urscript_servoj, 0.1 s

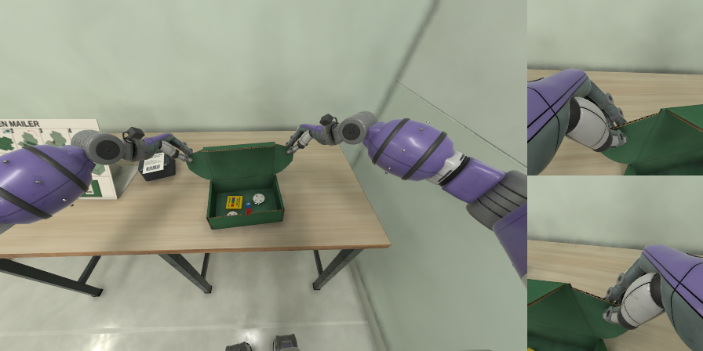R joints 61 54 -59 94 74 -39 48, 546 -160 199, 3 64 -77, 100 -5 1, 0, tips 15 36 125, 24 52 126, 6 52 126, -10 40 66. L joints 62 54 -59 93 76 -39 46, 548 168 199, 4 -64 -77, -100 -4 -1, 1, tips 15 -37 125, 24 -54 126, 7 -53 126, -10 -40 66. Torso joints 536. Base. Camera 87 -11 572, 68 -9 -73, -14 -99 0
servoj([1.0724, 0.9434, -1.0242, 1.6448, 1.2899, -0.6862, 0.8455]) # right
rq_move(254) # right
set_thumb([0.015, 0.036, 0.125]) # right
set_index([0.024, 0.052, 0.126]) # right
set_middle([0.006, 0.052, 0.126]) # right
set_ring([-0.010, 0.040, 0.066]) # right
servoj([1.0771, 0.9509, -1.0257, 1.6250, 1.3277, -0.6788, 0.8001]) # left
rq_move(252) # left
set_thumb([0.015, -0.037, 0.125]) # left
set_index([0.024, -0.054, 0.126]) # left
set_middle([0.007, -0.053, 0.126]) # left
set_ring([-0.010, -0.040, 0.066]) # left
set_torso([0.536])
set_base([0.000, 0.000, 0.0000])

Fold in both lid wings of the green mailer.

servoj([1.0330, 0.9542, -1.0098, 1.7524, 0.9925, -0.7219, 1.2106]) # right
rq_move(255) # right
set_thumb([0.016, 0.047, 0.121]) # right
set_index([0.022, 0.044, 0.123]) # right
set_middle([0.006, 0.045, 0.123]) # right
set_ring([-0.010, 0.040, 0.065]) # right
servoj([1.0410, 0.9684, -1.0175, 1.7320, 1.0429, -0.6958, 1.1620]) # left
rq_move(254) # left
set_thumb([0.015, -0.045, 0.123]) # left
set_index([0.023, -0.051, 0.125]) # left
set_middle([0.006, -0.048, 0.124]) # left
